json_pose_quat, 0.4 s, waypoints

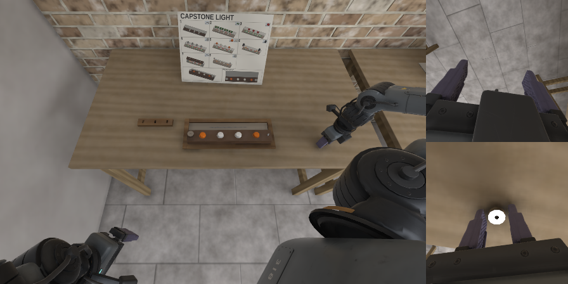R 41 -627 857, -1 -1 -100, -46 -89 1, 37. L 340 121 1077, 0 0 -100, 20 -98 0, 94. Base. Head -52 63. Camera 199 -50 1562, 28 -36 -89, -79 -62 0
{"right": {"position": [0.041, -0.627, 0.857], "rotation": [0.005, 0.972, -0.237, -0.004], "gripper": 0.037}, "left": {"position": [0.340, 0.121, 1.077], "rotation": [0.001, 0.995, 0.098, -0.002], "gripper": 0.094}, "base": [0.000, 0.000, 0.000], "head": [-0.906, 1.100]}

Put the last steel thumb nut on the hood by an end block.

{"right": {"position": [0.041, -0.626, 0.855], "gripper": 0.000}, "head": [-0.904, 1.100]}
